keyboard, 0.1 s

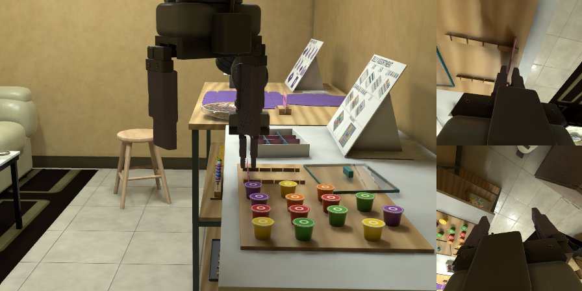R -9 111 520, 0 100 0, -80 0 -60, 94. L 75 342 1217, 0 100 0, -100 0 2, 14. Base. Camera 389, 0 24 97, 100 -1 0

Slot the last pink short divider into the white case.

L> f8
